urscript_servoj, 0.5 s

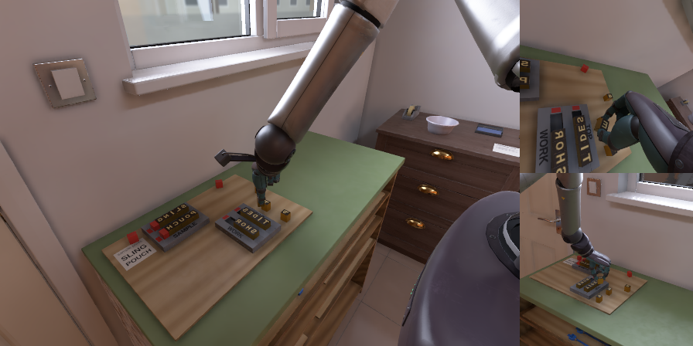R joints 28 60 31 108 56 -43 -46, 557 -72 943, 2 0 -100, 81 -59 1, 7, tips 15 31 124, 16 63 125, 7 44 63, -10 41 57, -22 41 51. Torso joints 860. Base. Camera 140 307 1361, 63 -57 -52, -68 -73 -2
servoj([0.4934, 1.0448, 0.5335, 1.8853, 0.9856, -0.7463, -0.8001])
rq_move(236)
set_thumb([0.015, 0.031, 0.124])
set_index([0.016, 0.063, 0.125])
set_middle([0.007, 0.044, 0.063])
set_ring([-0.010, 0.041, 0.057])
set_little([-0.022, 0.041, 0.051])
set_torso([0.860])
set_base([0.000, 0.000, 0.0000])

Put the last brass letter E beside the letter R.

servoj([0.2158, 1.2005, 0.6487, 1.5102, 1.6732, -1.2561, -0.5905])
rq_move(255)
set_thumb([0.016, 0.046, 0.119])
set_index([0.018, 0.048, 0.120])
set_middle([0.007, 0.045, 0.062])
set_ring([-0.010, 0.042, 0.056])
set_little([-0.021, 0.041, 0.051])
set_base([0.000, 0.000, 0.0001])
